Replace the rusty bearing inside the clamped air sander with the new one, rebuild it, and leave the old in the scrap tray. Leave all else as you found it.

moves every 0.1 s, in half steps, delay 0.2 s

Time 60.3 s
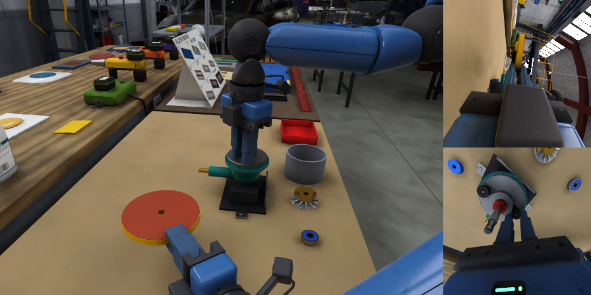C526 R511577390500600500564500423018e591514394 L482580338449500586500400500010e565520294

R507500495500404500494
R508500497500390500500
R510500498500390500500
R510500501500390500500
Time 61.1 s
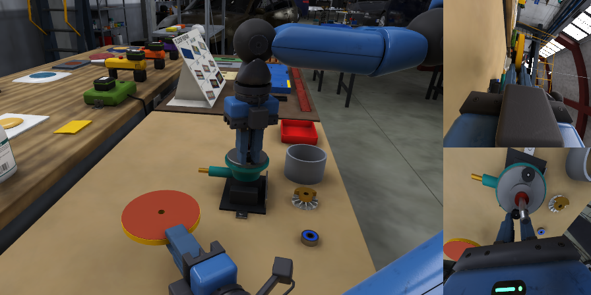C526 R514577389500600500592500539018e594515394 L482580338449500586500400500010e565520294

R498498499500522500500
R494500498500562500500
R491500498500596500500
R490498499500610500500
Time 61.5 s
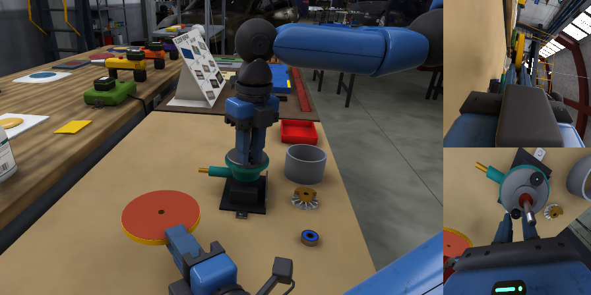C526 R514576389500600500588500547024e594516394 L482580338449500586500400500010e565520294

R492500501500612500500
R495500503500612500500
R493498505500606500488
R495498503500576500500
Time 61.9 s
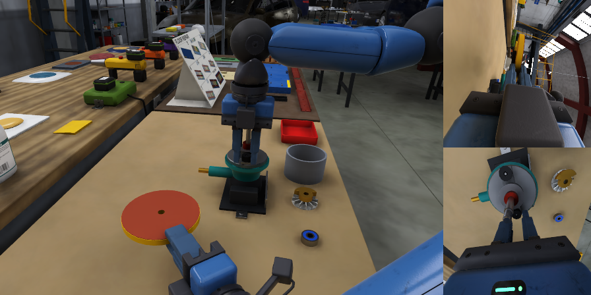C526 R512577389500600500596500471024e592515394 L482580338449500586500400500010e565520294

R497500503500540500500
R500500500500506500500
R501500498500476500500
R505500497500436500500
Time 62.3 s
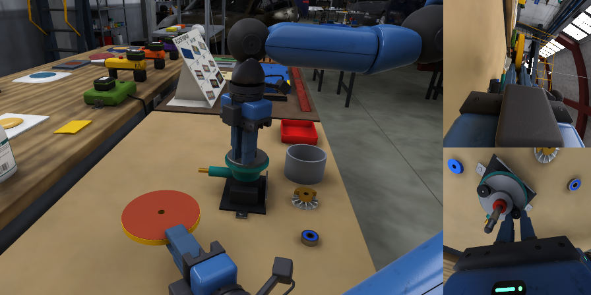C526 R511576390500600500564500423017e591514394 L482580338449500586500400500010e565520294

R508500497500404500500
R508500497500392500500
R510500498500388500500
R510500501500388500500
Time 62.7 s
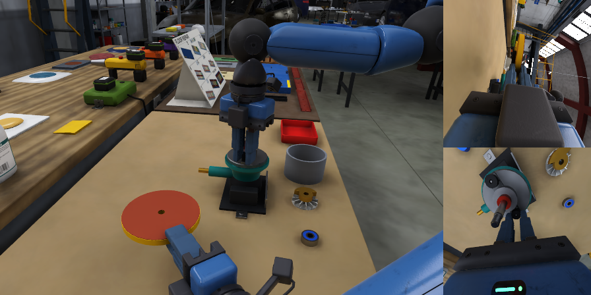C526 R512576389500600500591500458017e592515394 L482580338449500586500400500010e565520294

R509500502500394500510
R507500501500424500507
R504500501500460500500
R503500500500494500500
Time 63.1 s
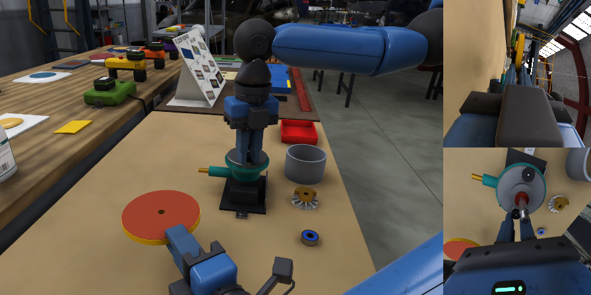C526 R514576389500600500592500539017e594515394 L482580338449500586500400500010e565520294

R498500499500524500500
R496500499500562500500
R494500498500596500500
R490498499500610500500
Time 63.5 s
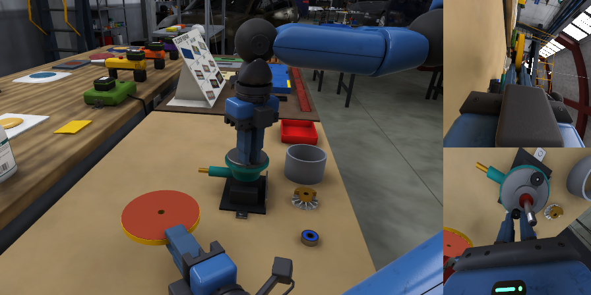C526 R514576389500600500588500547017e594516394 L482580338449500586500400500010e565520294

R489498501500610500500
R492500503500612500500
R493500505500606500488
R495498503499576502500
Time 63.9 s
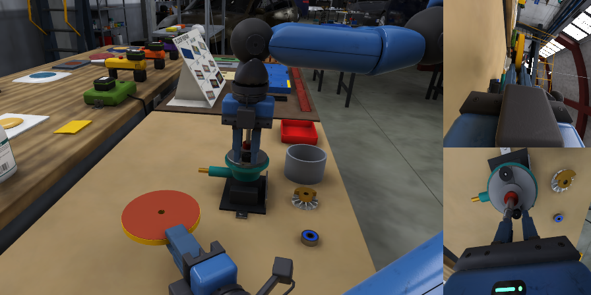C526 R512576389500600500596500471024e592515394 L482580338449500586500400500010e565520294

R497498503499542502500
R499498502500518500500
R500498500500504500494
R500498500500500500500
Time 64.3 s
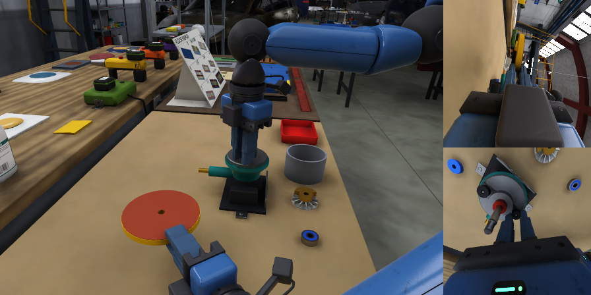C526 R511577390500600500563500423018e591514394 L482580338449500586500400500010e565520294

hold
R500498500500498500500
R501498498500488500500
R501498498500472500500
R504498495500436500500
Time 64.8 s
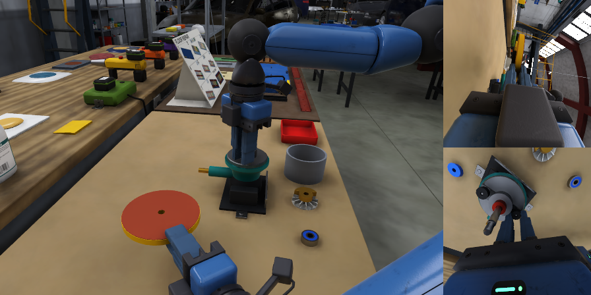C526 R511577390500600500562500422018e591514394 L482580338449500586500400500010e565520294

R507498495500404500500
R508498497500392500500
R510498498500388500500
R510498501500388500500
